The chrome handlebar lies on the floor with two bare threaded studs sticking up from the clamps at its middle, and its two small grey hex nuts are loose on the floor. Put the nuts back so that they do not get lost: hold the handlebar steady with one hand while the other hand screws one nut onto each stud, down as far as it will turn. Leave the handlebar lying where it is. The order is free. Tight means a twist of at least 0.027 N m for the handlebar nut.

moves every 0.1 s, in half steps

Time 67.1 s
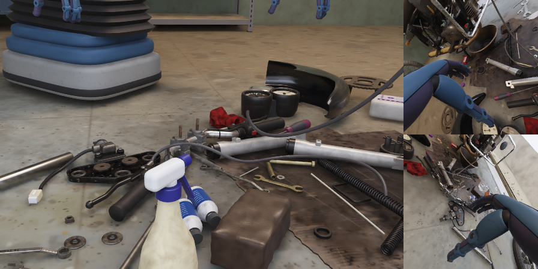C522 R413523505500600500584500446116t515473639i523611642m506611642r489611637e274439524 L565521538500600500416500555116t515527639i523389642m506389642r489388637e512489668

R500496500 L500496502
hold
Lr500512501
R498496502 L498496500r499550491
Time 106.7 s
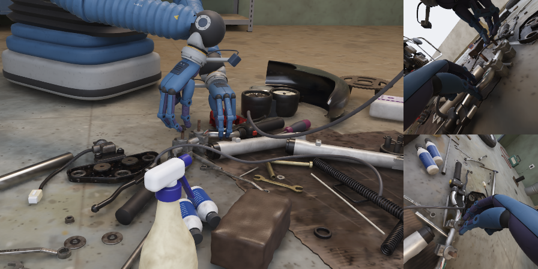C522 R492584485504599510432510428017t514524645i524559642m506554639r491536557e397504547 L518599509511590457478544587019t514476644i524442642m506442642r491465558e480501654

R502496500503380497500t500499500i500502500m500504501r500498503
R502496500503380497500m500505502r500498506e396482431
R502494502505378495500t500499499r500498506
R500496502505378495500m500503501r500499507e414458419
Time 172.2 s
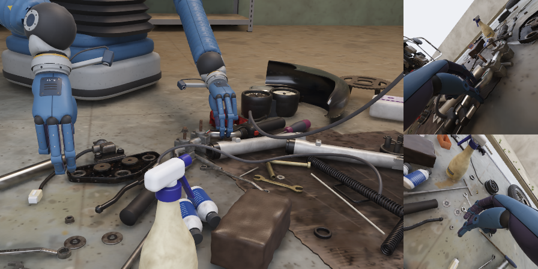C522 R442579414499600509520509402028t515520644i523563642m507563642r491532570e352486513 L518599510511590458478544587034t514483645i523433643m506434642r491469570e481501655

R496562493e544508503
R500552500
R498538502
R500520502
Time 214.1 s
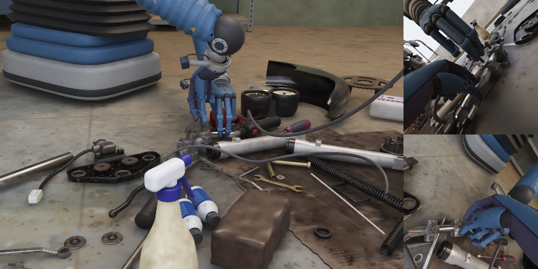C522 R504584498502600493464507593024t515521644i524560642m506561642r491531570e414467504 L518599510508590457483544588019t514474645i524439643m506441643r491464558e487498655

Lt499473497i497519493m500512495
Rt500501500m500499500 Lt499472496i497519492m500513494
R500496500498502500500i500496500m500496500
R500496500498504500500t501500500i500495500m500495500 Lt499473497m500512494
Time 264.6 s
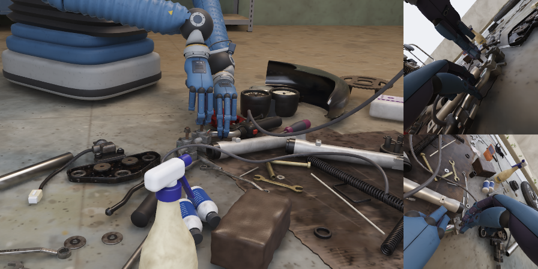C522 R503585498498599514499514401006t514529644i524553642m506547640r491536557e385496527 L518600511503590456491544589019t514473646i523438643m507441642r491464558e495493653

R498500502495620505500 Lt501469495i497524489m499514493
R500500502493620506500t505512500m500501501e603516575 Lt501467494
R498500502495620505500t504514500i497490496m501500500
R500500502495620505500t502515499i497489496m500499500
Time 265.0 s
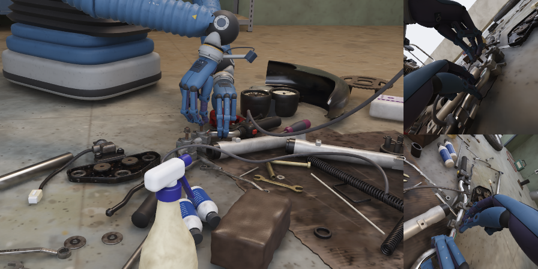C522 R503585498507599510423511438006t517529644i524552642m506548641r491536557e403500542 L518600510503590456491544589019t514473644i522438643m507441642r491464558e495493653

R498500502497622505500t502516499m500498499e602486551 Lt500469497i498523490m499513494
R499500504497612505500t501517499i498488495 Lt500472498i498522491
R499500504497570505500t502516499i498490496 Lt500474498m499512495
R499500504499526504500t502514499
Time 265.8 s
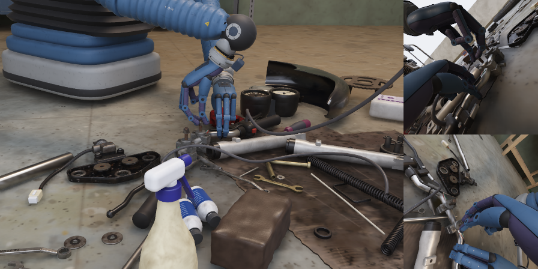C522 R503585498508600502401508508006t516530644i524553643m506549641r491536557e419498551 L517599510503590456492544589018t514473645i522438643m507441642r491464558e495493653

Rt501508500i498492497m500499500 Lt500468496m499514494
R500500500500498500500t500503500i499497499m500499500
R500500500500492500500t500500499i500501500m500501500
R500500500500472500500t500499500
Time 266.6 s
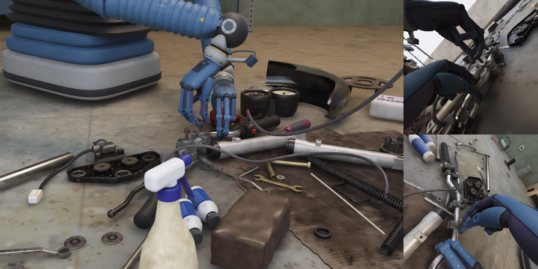C522 R504585498506599508418509444012t517527644i524557643m506550639r491536557e408500545 L517600510503590456491544589018t514473645i522437643m506441643r491464558e495493653

R502496498503378497500t498491500i500508499m500515502r500498506e412494436 Lt500468495i497525489m500515493
R500498498503378497500t498494500i499506500m500513502r500498506
R500496500503378497500t499499500i499501500m500504501r500498507e416476425
R500496502503378497500m500498501r500498506
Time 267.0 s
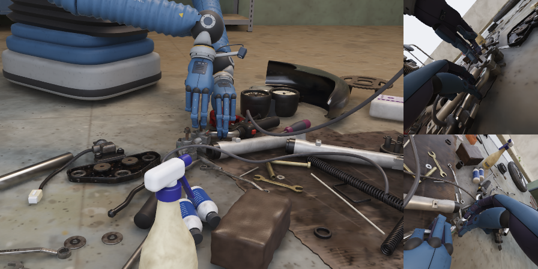C522 R504585498497599512492512401028t515521644i523563642m506564642r491533566e390498531 L517600510503590456491544589019t514473645i521438643m507441643r491464558e495493653

R500496502503378497500i500498500r500498506e429458420
R498498502503378497500 Lt500469496i499524490m499514493
R498496502505380497500e457440417
R500494502505388495500 Lt499471497m499513494
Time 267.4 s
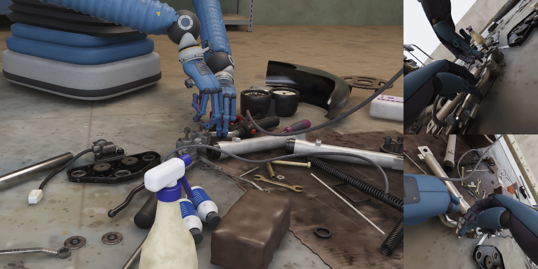C522 R503586498488599508571514431025t515521644i524561642m506561642r491531570e377487514 L517600511503590456491544589019t515473645i523438643m508441642r491464558e496493653

R500494498505400495500 Li497523491
R498496500503410497500e513436438 Lt498472497i497522491m498512495
R500494498503422497500 Li497523490m499512494
R500494500503432497500 Lt499471496m499513494
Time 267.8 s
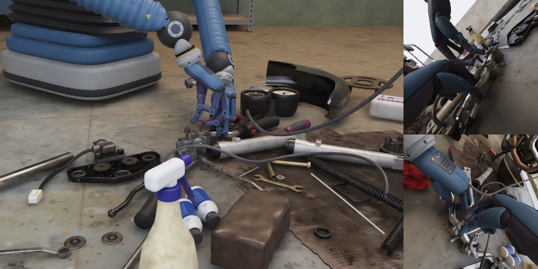C522 R503585498487599502598513487025t515521644i524561642m506561642r491531570e378474500 L517600511503590456491544589019t515473645i523438643m507441642r491464558e495493653

R500498500503436497500e540450460
R500496500502438498500
R500494498502440500500
R498494502504440499500i501502501
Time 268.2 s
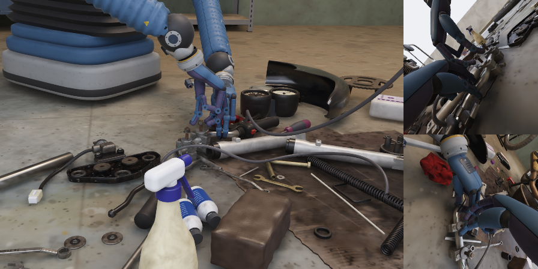C522 R503585498488599498594512531024t515521644i523560642m506561642r491531570e384465493 L517600511503590456491544589019t515473645i523438643m507441642r491464558e496494653

R500494502504440499500 Lt498472497i497522491m499512494
R498496502502436500500
R499496504502426500500i500502500
R499498506502416500500i500500499m501504501e561512525
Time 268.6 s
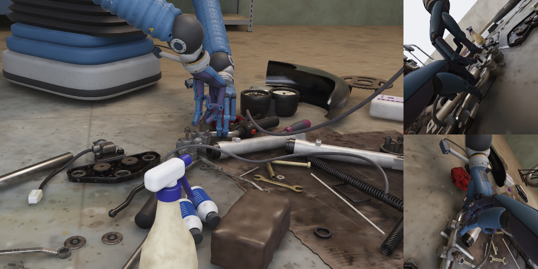C522 R503585497492599494568510573023t515521644i524562643m505556641r491531570e390466495 L517600511503590456492545589019t515473645i522437643m507441642r491464558e495494654

R500500508502404500500
R496504511502390500500i500499500m502508502 Lt498474497i498522491
R495506513500380502500m502509501e606500536
R498496502498378500500m501503500e610486533
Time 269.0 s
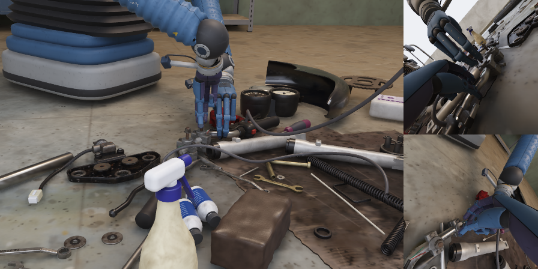C522 R503586498500600492495508600027t515521644i524561642m507564642r491531570e406466500 L517600511503589455492545589019t515473645i522438643m507441642r491464558e495494654

R500492500498404500500m500499500
R500494500498452502500m499497500 L496498499
hold
R498496500
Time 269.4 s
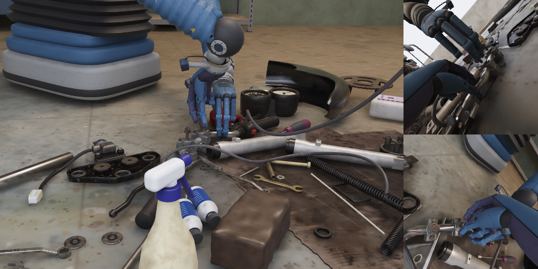C522 R503585498502600493463508593025t515521644i524561642m506561642r491531570e415464503 L517600511503590456492544589019t515473645i522438643m507441642r491464558e495493653

R498496500
hold
R500498500500502500500i500496500m500496500
Ri500495500m500495500
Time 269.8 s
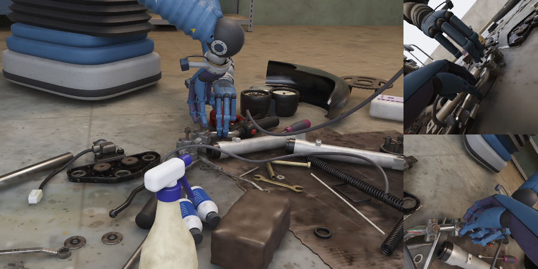C522 R503586498502600493464508593023t515521644i524559642m506559642r491531570e416464503 L517600511503590456491544589019t515473645i522438643m507441642r491464558e495493653

R498498502500508500500i500495500m500495500
R498496502500514500500i500494500m500495500
R500496500498526500500i500497500m500498500
R500496500498542500500t500505500i499499499m500499499r500500499
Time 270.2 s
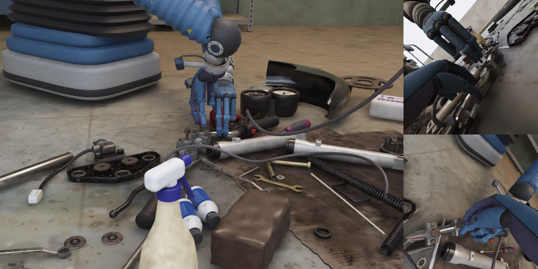C522 R503586498500600492478508597018t515521644i524553642m506554642r491531570e413465502 L517600510503590456492544589019t515473645i522438643m507441642r491464558e495493653

R500498502498566500500t500511500i499498498m500498498r500501497e461510490
R500498502498594502500t501517500i499495497m500495497r500500496
R500496502498608502500t501516500r500500496
R498498502498608500500t502517499i499494498m500495498r500501496e422508481
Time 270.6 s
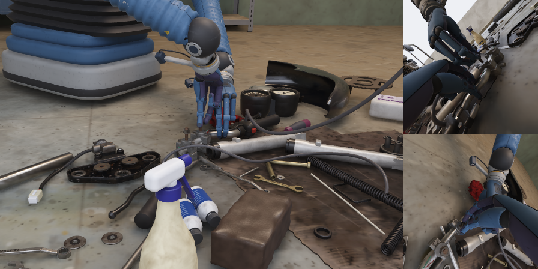C522 R503586497492599492544510589010t512527644i524552641m506551640r491532566e400467499 L517599511503590456491544589019t515473645i522438643m507441642r491464558e495493653

R500496502498600498500i499493499m500495499r500501496
R502496500498588500500i499495499r500501497 Lt498472497m499512495
R504500501498578502500t504512500i498493497r500501497
R503500503497572505500t503510500m499494496r500501497e475506499 Li498523490m499513494
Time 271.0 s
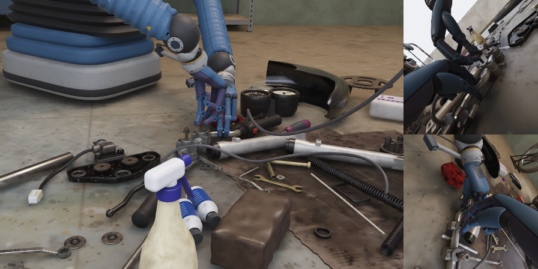C522 R503585497489599497587512547008t512528644i524552641m506551641r491533561e388465494 L517600511502590456491544589019t513473645i522438643m506441642r491464558e496493653

R501498504498570502500i498494497m499495497r500501497e468524513
R500498502498566500500t503513500r500501497
R500498502496564501500t503514500i499494498r500502498 Lt500471497
R500498502496564501500
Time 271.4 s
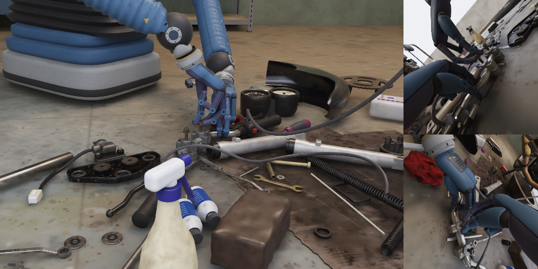C522 R503585498487599502599513501008t512528644i523551641m506551641r491535558e381469496 L517600511503590456491544589019t513473645i522438643m506441642r491464558e495493653

R500498502496568501500 Lt500470496m500514494
R500498502496576501500 Lt500468496i498524490
R500498502496580501500
R500498500496592501500
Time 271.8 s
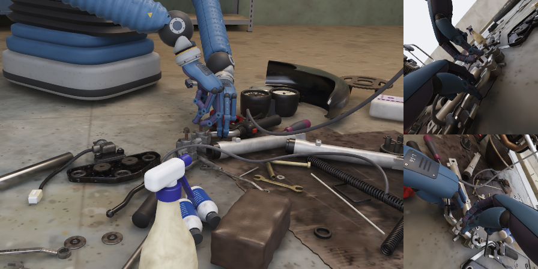C522 R503585498488599508584514448008t511529644i524551641m506551641r491536558e376480505 L517599511503590456491544589019t514473645i523438643m507441642r491464558e495493653

R500498500497604503500
R498500502495614503500e534568587
R498498502493618504500i498493497m500494496
R498498502493620504500e569552587 Lt501467495i497525489
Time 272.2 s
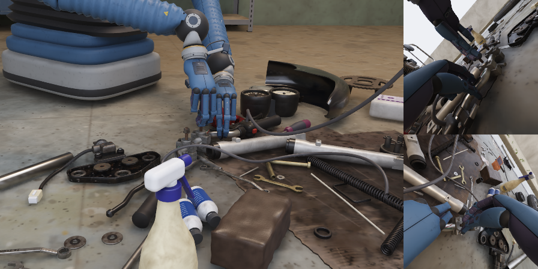C522 R503585498496599513517514402008t511529644i524552641m506552641r491536558e381493522 L517600511503590456491544589018t514473645i523438643m507441642r491464558e495493653

R498498502495622503500
R498498502495620505500e594530581
R499498504495620505500
R499498504495620505500e604508571
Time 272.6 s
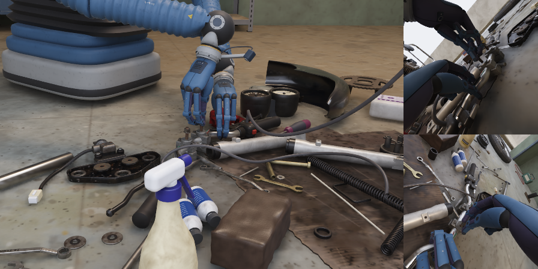C522 R504585497505599511435512425007t509530644i523551641m506553641r491536558e397500539 L517600510503590456491544589019t514473645i523438643m507441642r491464558e495493653

R497500505497620505500 Lt500468496i497524490
R499498504497620507500t505513499i498492497m500489495
R500498508497620507500e597480542
R498498511497586505500e567482524
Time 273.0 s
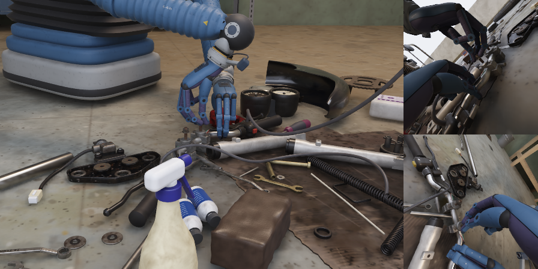C522 R503586497509600502400509500004t513531644i522545639m506555642r491536558e417499550 L517600511503590456491544589018t514473645i522438643m507441642r491464558e496493653

R498498511499538504500t503512500i500498500m500488496
Rt502510500i500501501m500489496
Rt501508500i500502501
Rt501506500m499490496
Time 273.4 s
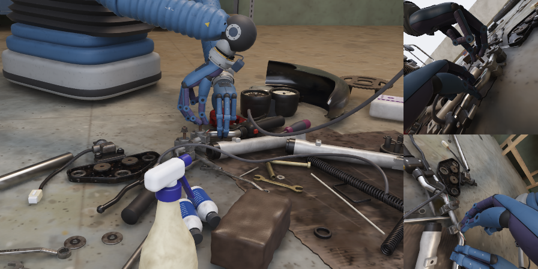C522 R503585497507600502401507508005t513531644i523546640m507556643r491536558e420498551 L518599511503590456492544589018t513473645i522438643m507441642r491464558e496493653

Rt501505500i500502500 Lt503467495m499515493
hold
Rt501507500
Rt501508500i500499500m499487494
Rt501510500m499486494 Lt503468496m499514494
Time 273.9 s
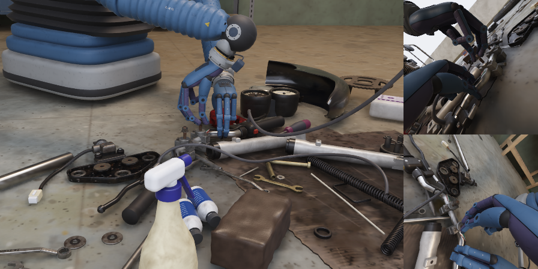C522 R503585497507600502401507508007t512529644i523548641m507555643r491536558e420498551 L518600511503590456492544589019t513473644i522439643m507441642r491464558e496493653

Rt501512500i499497499m499486493 Lt503469497i498523490m499513494
Rt500513499 Lt503471498i498522491
Rt500514499 Lt503472498i498521491m500512495
hold
Lt503469496i497523490m499514494
Rm499488494 Lt503467495i497524490
Rt501513499m499489494
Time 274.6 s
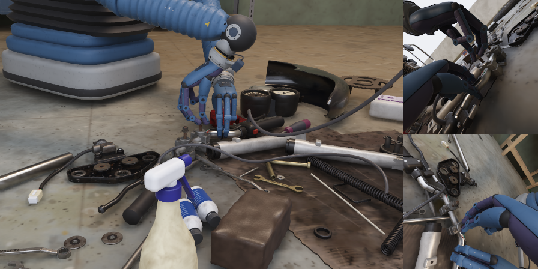C522 R503585497507600501401507508006t512529644i523547641m507554642r491536558e420498551 L518599511503590456492544589018t514474645i523439643m506441642r491464558e496493653

R503500503500498500500t500506500i500499500m499495498
R503498503500492500500t500499500i500501500m500499500
R501498504502474498500m500500501
R501500504502450498500t500499500i500501500m500500499
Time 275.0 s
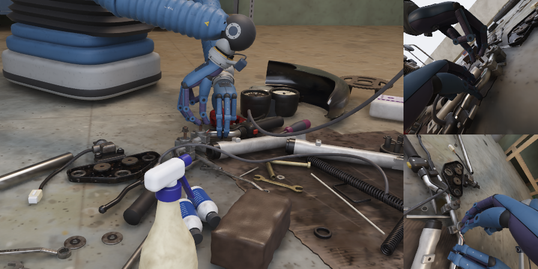C522 R503585497508600503400508495010t512528644i523549641m507556643r491536558e418498551 L518599511503590456492544589019t514474645i524439643m506442642r491464558e496493653

R502498502502422498500t500499500i500501500m500501499
R502498502503396497500t500498500i500501499m500501499e434510460
R500498500504384499500t500494501i500506500m500505500r500499502
R500498500503380497500t501492500i500511500m500507500r500498506
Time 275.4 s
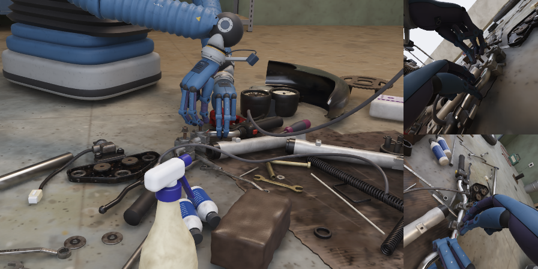C522 R504586498504599510431510428018t512524645i523553641m507559642r491535559e404500543 L517600511503590456492544589018t514474645i524439643m506442642r491464558e496493653

R500496502503380497500t502494500i500511501m499505500r500496508e409490432
R500496502503380497500t502499500i500506501m499501500r500497508
R502496500503380497500r500498506e419468422
R502496500505380495500t501502500r500500504
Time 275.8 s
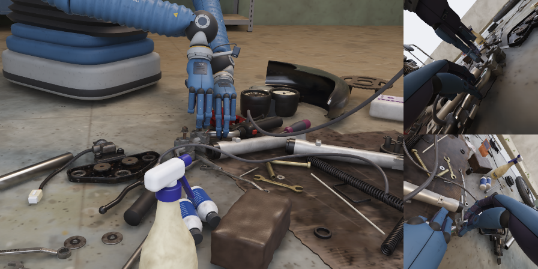C522 R503586498494599512513512402027t514520645i523562642m506562642r491531569e386497528 L517599511503590456492544589018t515474645i524439643m506442642r491464558e496493653

R502494500505380495500e439450419
R500496502505380495500
R500494500505388497500r500500501e476438421
R500494500505400497500
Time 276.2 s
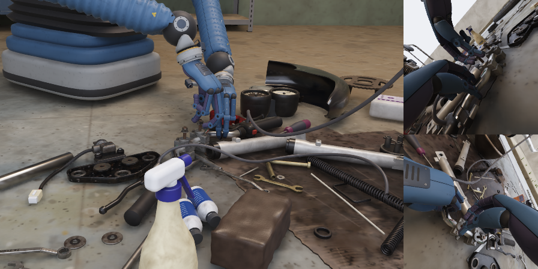C522 R503586498487599506582514445026t515521644i523562642m506562642r491532570e376485511 L517600510503590456492544589018t515474645i524439643m506442643r491464558e496493653

R502494500505410495500e512436434 Lt503468496
R502494498503422495500
R501492496503432497500
R502494500504438499500e542448460
